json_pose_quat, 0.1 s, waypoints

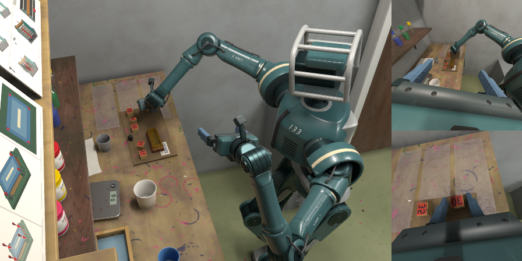R 533 -504 38, 8 -69 -72, -99 -13 1, 44. L 396 116 453, 17 -92 -36, -96 -7 -27, 110. Base. Camera 677 973 1387, -16 -68 -72, -97 25 -1
{"right": {"position": [0.533, -0.504, 0.038], "rotation": [0.248, 0.698, -0.612, 0.277], "gripper": 0.044}, "left": {"position": [0.396, 0.116, 0.453], "rotation": [0.295, 0.550, -0.615, 0.482], "gripper": 0.110}, "base": [0.000, 0.000, 0.000]}

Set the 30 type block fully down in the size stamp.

{"right": {"rotation": [0.249, 0.697, -0.613, 0.277], "gripper": 0.020}, "left": {"position": [0.396, 0.116, 0.452]}}
